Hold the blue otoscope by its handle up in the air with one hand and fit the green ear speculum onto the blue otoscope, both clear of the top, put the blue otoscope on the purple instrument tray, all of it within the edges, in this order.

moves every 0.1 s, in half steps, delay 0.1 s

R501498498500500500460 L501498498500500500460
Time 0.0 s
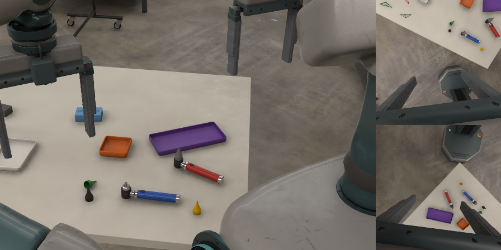C533 R542622492500600500411500454128e623568472 L446625421500600500589500546128e398571352

R495504497499506502460 L501508508500506500460
R486514492496518502460 L503524524500514500460
R474528489494530505460 L502546546497524500460
R462540485490540507467 L501566567497530500460
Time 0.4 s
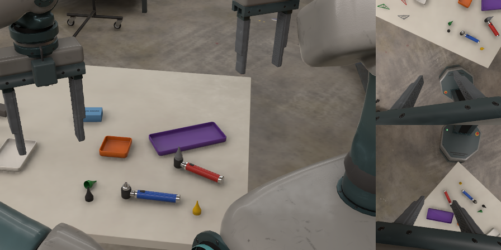C533 R540623491499600499409499458065e623569472 L446627423500600500591500542071e398572353

R453548484489544509500 L501580582496534499487
R449552481487546508500 L501586589497536500500
R447552482489548509500 L502586590497538500500
R448552480489548509500e476522513 L502586590497540500500e534544583
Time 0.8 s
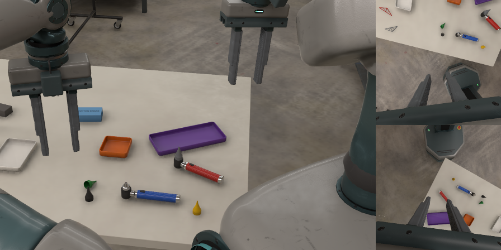C533 R534630489495600494402494479046e620572474 L446638435500600497596500527042e400579365

R449552481489548509500e477522511 L502586590497540500500e539546584
R449552481489548509500e477522511 L502586590499538502500
R448552483487548511500e479526512 L502588590499538502500
R446552483487548511500 L501588592499538502500
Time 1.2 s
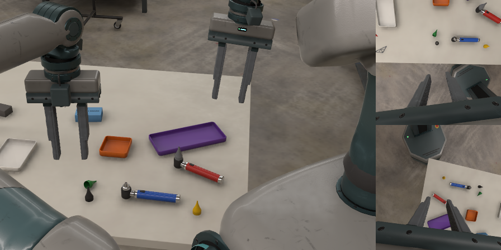C533 R524640486487599489401488511046e617575476 L446655452500600494600501502042e406586379

R446552483487548511500 L501588592499538502500
R447552485489548509500 L500588590499538502500
R447552485489548509500 L500586590499538502500
R448552483489548509500 L501586589499538502500
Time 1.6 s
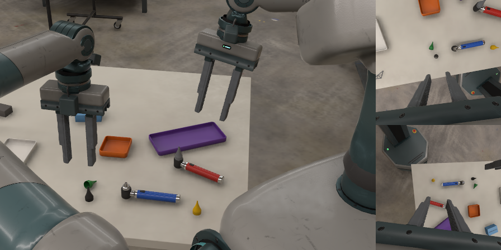C533 R515649484479597487409485538046e614579478 L446669467498600492598500480042e415595392

R446552483489548509500 L501582584499538502500
R446550483489548509500e473522508 L500578576499538502500
R447550485489546509500 L499566563499536502500
R447550485489548509500 L500552549499532502500
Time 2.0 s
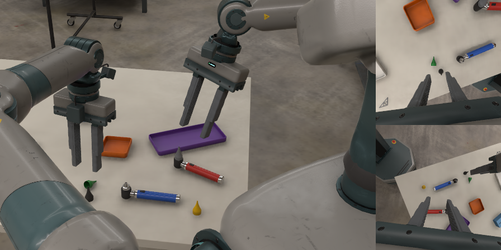C533 R506658482471595488424485563046e610584479 L447683481496599491592500460042e427605404

R447552485489548509500 L498532533502522501500
R447552485489548509500 L500516517502512501500
R446550486487548511500
R447550485487548511500
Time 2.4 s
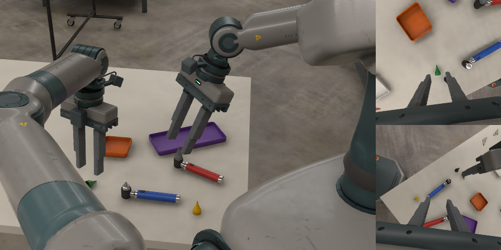C533 R497667480463593490444486582046e606587480 L447689487495599490586500449042e435610409

R449552486489548509500 L500498497
R449552486489548509500e456516503
R448552487489548509500e452516502
R448552487489548509500e452522502
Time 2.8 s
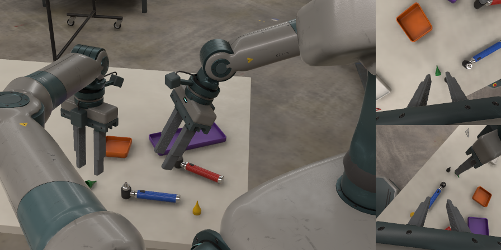C533 R489676478457590495470491595046e600590481 L447689487495599491586500449042e435610410

R452548488489548509500e454526502
R456546489489548509500
R464538492490544507500
R470530494491538509500
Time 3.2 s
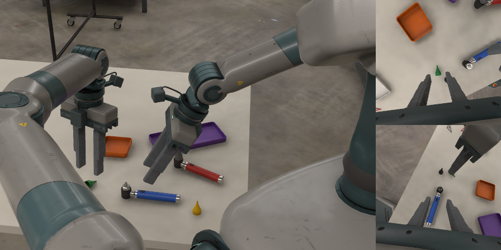C533 R481685477452588502497496600046e593593481 L446689487495599491586500449042e435610409

R481518496494528505500
hold
hold
R500498497
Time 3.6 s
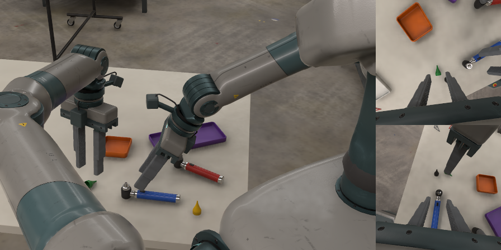C533 R478688476450587506512500599046e589597481 L446689487495599491586500449042e435610409

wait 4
R502498497 L501496496
hold
R502496497
hold
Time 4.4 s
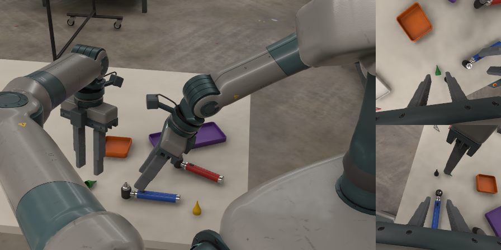C533 R478688476450587506512500599046e589597481 L446689487495599491586500449042e434610409

hold
hold
R500516497 L500514497
R497534498 L500532500e516516509
R497554498502500501500 L500552500
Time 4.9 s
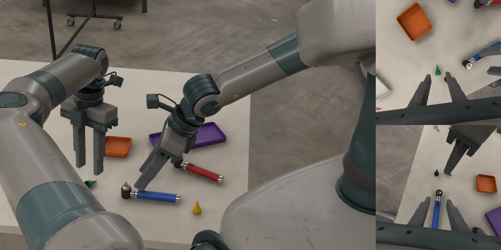C533 R478688476450587506512500599046e589597481 L446689487495599491586500449042e434610409

R498560499 L500558500
R501554498 L501552498
R501540498 L501540496
R500522497 L501522496
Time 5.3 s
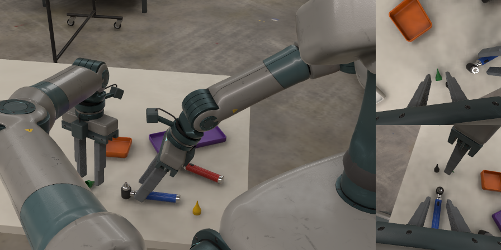C533 R477697476450586506512500599046e588604482 L446698487495599491586500449042e436615410

hold
hold
hold
R501498498500500500460 L500498497500500500460
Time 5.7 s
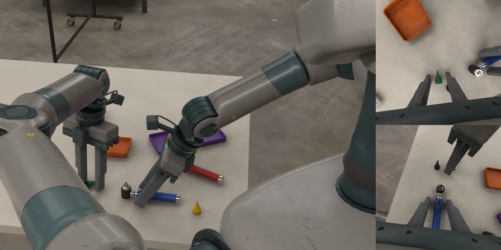C533 R477701476450586506512500599046e588606482 L446701487495599491586500449042e436617410

R501498498500500500460 L500498497500500500460
R501498498500500500465 L501498498500500500472
hold
R501494498e496494499 L501496498
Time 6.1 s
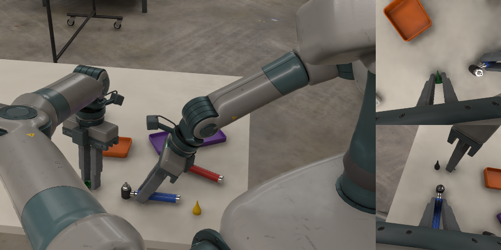C533 R477701476450586506512500599019e588606482 L446701487495599491586500449019e436617410

R501482498e496486499 L500484497
R500464500499498502500e503474500 L500466497503500500500
R501442506492496504500 L503444500511500495500
R501426513484492508500 L503430502522498493500
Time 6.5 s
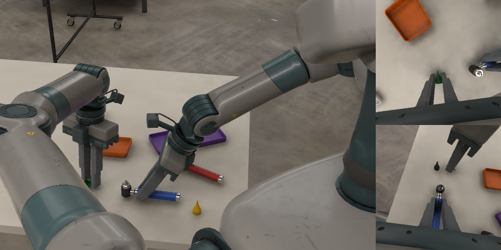C533 R477698476450586506512500599019e588604482 L446700487495599491586500449019e436616410

R500418527475486514500 L507422507533496489500
R499420539471484521500 L507416510539496486500
R498424548467482523500 L512416511542496486500
R500428552465482525500 L515414513543496484500e428472432
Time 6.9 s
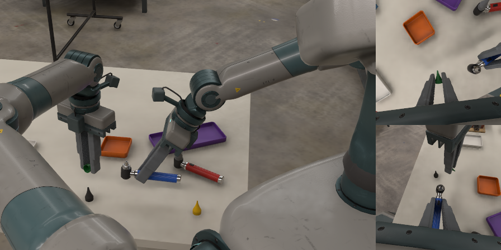C533 R477687480445583493505512599019e595601482 L447688488499600506587504450019e425610402

R502430556465480525500 L520414514545494485500e436474435
R502432556465480525500 L521416515545494485500e444478438
R503436551465480525500 L526414516545494485500
R503442544467480526500 L530416516546496484500
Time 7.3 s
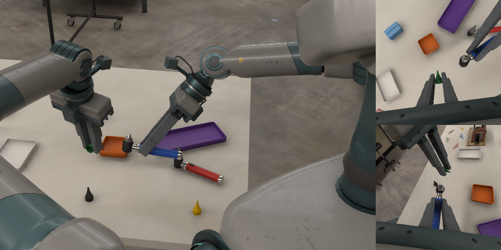C533 R478675490436572472492531595019e601613482 L450674491506595531589509455019e413604391

R503452534471482524500 L538420519546496484500
R501462526476486520500 L545424520545496485500
R501476513485492511500 L555432522545496485500
R501488506 L563440525545496485500
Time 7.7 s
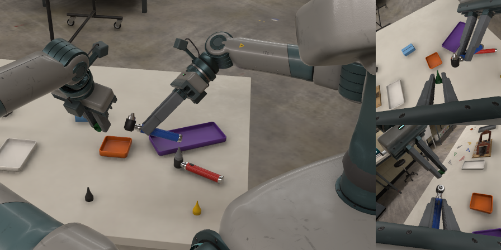C533 R478667497432556453478545586019e595622481 L455661495512583555591513460019e406604382

L569450527545496485500
L571456531546496486500
L567470533546496486500
L559482534546496486500
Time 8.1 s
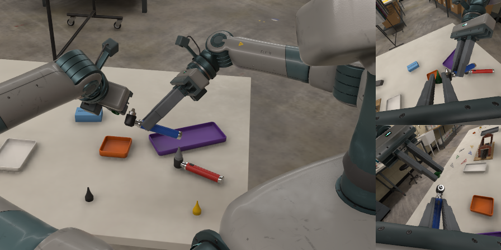C533 R478666498431553450475547585019e594623481 L465652499516566574593515466019e405610380

L541496529542496486500e510596497
L524506522535496488500
L509508511
L504504505512498496500
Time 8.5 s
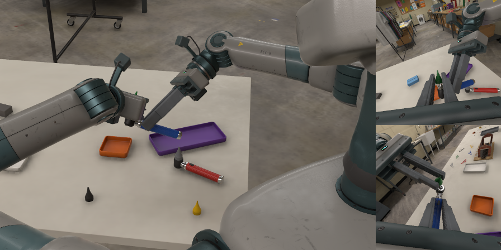C533 R478666498431553450475547585019e593623481 L473651505519545587595515472019e406624380

hold
L501500498
hold
hold
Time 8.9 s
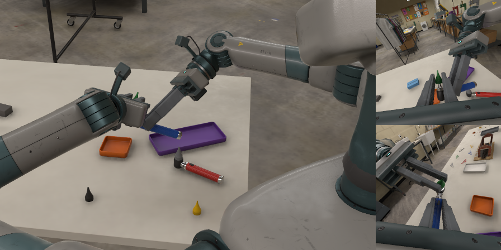C533 R478666498431553450476547585019e594623481 L474652505519540590595514474019e407629380

L500502497
L498506499498498499500
L498510496
L497512493
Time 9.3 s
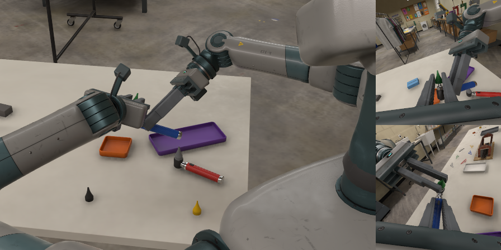C533 R478666498431553450476547585019e594623481 L473653505518541590595514474019e407629380

L497512490
L496512488
L498510489498506496500
L498510489497510493500
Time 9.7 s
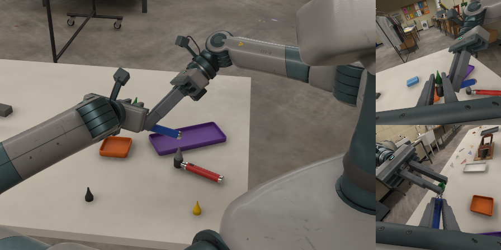C533 R478666498431553450476547585019e594623481 L473655504518541589596514474019e406631379

L497512490495516489500
L496512488493520485500
L496514488492522484500
L498514486490522486500
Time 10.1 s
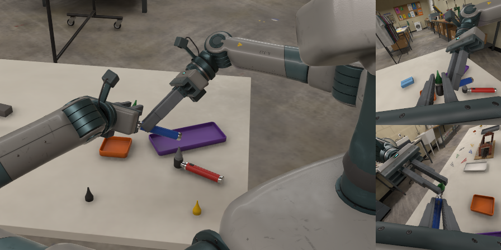C533 R478667497432554450476547585019e593623481 L473656503530541586593507465019e404629376

L499514487489520487500
L497508490491516489500
L498502496493510493500
L502494501
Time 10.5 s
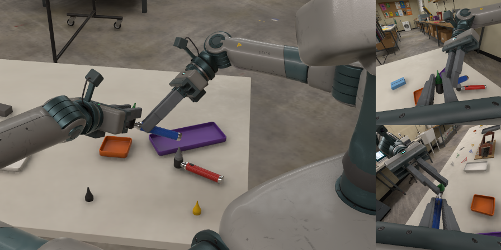C533 R478667497432554450476547585019e593623481 L473657502542541581589498454019e402619375

R503490502 L502492504
L503492502
L503492502
hold
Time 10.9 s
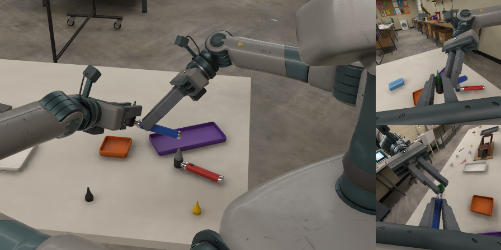C533 R478666498431553451476547585019e593623481 L473656503544542579588497453019e402614376

hold
hold
L501498498500500500514
hold
hold
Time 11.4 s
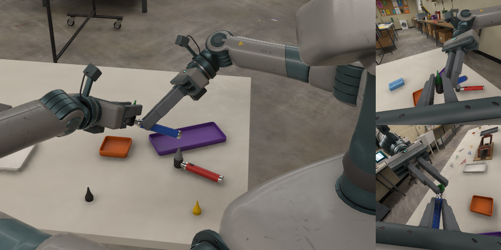C533 R478666498431553451476547585019e594623481 L473656503544542579588497453019e402614376

hold
hold
hold
L500494493e500492500
Re491500499 L486472468e485474477
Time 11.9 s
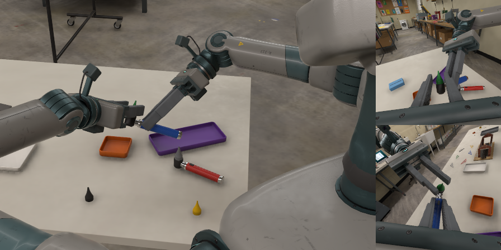C533 R478666498431553450476547585019e594623481 L473656504544543579588497453033e402613376

R503498500 L470446442e468456448
R510510514508498496500 L462432426
R520520534517498493500 L466432427
R534538559528498488500 L480454449
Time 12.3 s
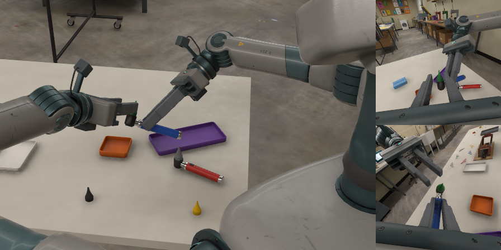C533 R478666498431553450475547585019e593623481 L469651498543542579588497454033e398609369

R547552580534498487500 Le491472479
R553558594538496485500 L501492491
R557562599540496485500
R555560598540496485500
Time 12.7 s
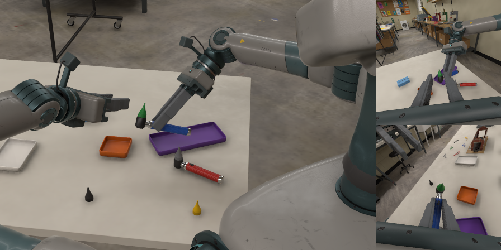C533 R485674510436566460477534591019e592621481 L466644491544542579588497453033e395604363

R556560594540496485500
R551558587540496485500
R547554580540496485500
R538546564535498485500
